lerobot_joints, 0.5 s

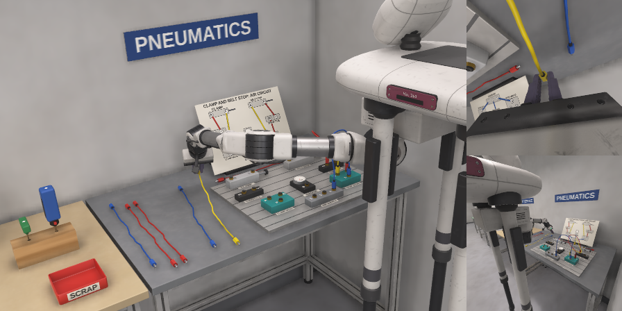R joints -64 96 105 68 64 47 27, 896 292 88, 52 -20 -83, 37 93 1, 14. Torso joints 678. Base. Camera -708 1072 892, 79 -47 -39, -53 -85 -6
{"j1.pos": -64.4, "j2.pos": 96.3, "j3.pos": 105.1, "j4.pos": 67.7, "j5.pos": 63.7, "j6.pos": 47.4, "j7.pos": 27.3, "grip.pos": 13, "t1.pos": 677.7, "forward.pos": 0.0, "left.pos": 0.0, "turn_left.pos": 0.0}

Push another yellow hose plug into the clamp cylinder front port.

{"j1.pos": -46.5, "j2.pos": 105.2, "j3.pos": 110.0, "j4.pos": 58.6, "j5.pos": 66.5, "j6.pos": 80.7, "j7.pos": 47.7, "grip.pos": 0, "t1.pos": 677.7, "forward.pos": 0.0, "left.pos": -0.1, "turn_left.pos": 0.0}
